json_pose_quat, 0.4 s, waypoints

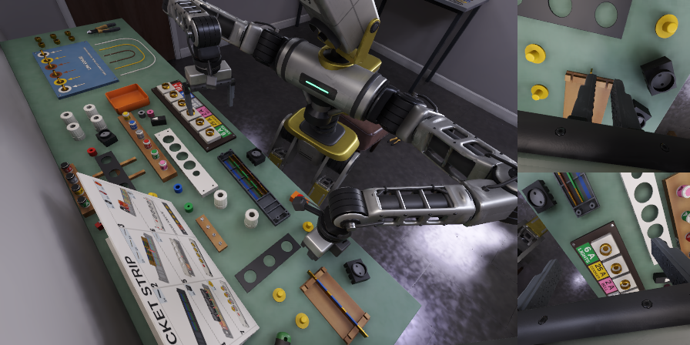R 309 -221 206, 0 0 -100, 91 -41 0, 110. L 413 248 94, 0 0 -100, -98 19 0, 20. Base. Camera 720 251 696, -51 -34 -79, -64 76 9
{"right": {"position": [0.309, -0.221, 0.206], "rotation": [0.000, 0.839, 0.543, 0.000], "gripper": 0.110}, "left": {"position": [0.413, 0.248, 0.094], "rotation": [0.001, -0.635, 0.773, -0.002], "gripper": 0.020}, "base": [0.000, 0.000, 0.000]}

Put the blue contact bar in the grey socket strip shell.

{"right": {"position": [0.309, -0.221, 0.207]}, "left": {"position": [0.445, 0.337, 0.082], "rotation": [0.001, -0.638, 0.770, -0.002]}}
